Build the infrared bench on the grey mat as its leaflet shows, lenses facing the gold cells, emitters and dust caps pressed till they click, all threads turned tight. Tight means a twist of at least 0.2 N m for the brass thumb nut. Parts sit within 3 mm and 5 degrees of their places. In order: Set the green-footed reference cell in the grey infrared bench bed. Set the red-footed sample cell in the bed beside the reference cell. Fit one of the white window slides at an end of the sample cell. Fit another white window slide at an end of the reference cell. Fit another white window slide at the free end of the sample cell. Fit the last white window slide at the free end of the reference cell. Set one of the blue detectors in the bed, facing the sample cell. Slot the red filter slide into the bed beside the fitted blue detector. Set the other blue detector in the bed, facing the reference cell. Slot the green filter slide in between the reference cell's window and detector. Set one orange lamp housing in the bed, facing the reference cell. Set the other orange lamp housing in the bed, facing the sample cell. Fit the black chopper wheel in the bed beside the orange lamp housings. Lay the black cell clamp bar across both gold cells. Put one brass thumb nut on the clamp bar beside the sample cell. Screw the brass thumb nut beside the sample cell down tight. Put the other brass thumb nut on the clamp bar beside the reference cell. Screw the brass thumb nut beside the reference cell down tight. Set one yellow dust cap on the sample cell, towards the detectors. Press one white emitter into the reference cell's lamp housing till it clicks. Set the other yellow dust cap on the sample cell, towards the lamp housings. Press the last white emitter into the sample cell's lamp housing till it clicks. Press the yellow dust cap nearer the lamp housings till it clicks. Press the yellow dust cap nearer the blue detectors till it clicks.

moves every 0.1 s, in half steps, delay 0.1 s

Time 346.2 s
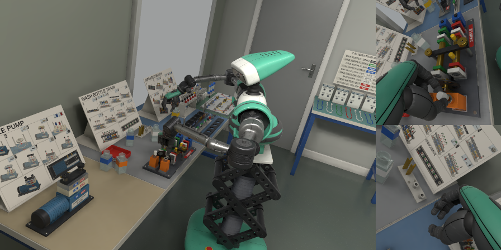C525 R502685702500600500401500485016t515531625i524562625m506562625r490540566l479539559e597632753 L507688577500600500510500401003t516467623i516441625m507455563r490457555l478458551e572635502

R500500500
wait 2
L499502502
L498506501
L498510501
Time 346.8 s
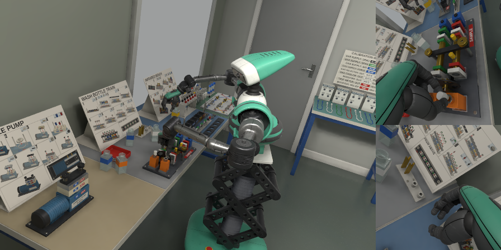C525 R502685702500600500401500486016t515531625i524562625m506562625r490540566l479539559e597632753 L507688578500600500510500401003t516467623i516441625m507455563r490457555l478458551e572635502

L500512500
L500512500
L501510498
L500510500
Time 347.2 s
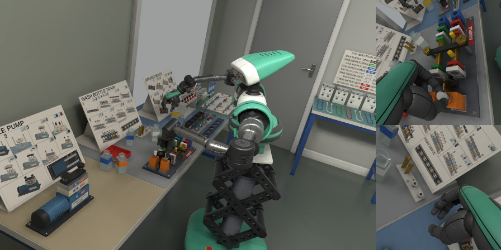C525 R502685702500600500401500486016t515531625i524562625m506562625r490540566l479539559e597632753 L507691578500600500510500401003t516467623i516441625m507455563r490457555l478458551e572635502

L500512500
L500512500
L500510500
L502506501
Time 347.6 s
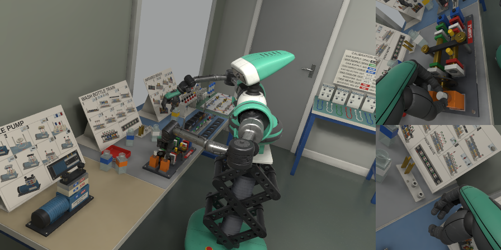C525 R502685702500600500401500486016t515531625i524562625m506562625r490540566l479539559e597632753 L507693578500600500510500401003t516466623i516441625m507455563r490457555l478458551e572635502

hold
L500500500
hold
hold
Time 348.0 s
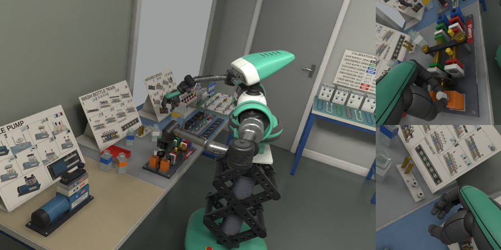C525 R502685702500600500401500486016t515531625i524562625m506562625r490540566l479539559e597632753 L507693578500600500510500401003t516466623i516441625m507455563r490457555l478458551e571635502

hold
hold
hold
Lt501480493i504519493r500500501
Lt503470486i506529485
